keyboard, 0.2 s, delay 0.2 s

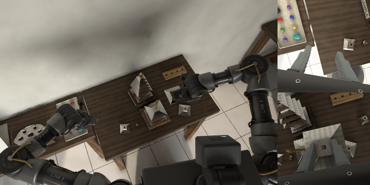R 194 1033 554, -18 85 49, 94 0 34, 33. L -279 1043 396, 1 94 35, 100 0 -4, 52. Base. Camera 2095, -1 88 47, 100 2 0

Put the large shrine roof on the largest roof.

R> a27 f7 s24 q1 x33
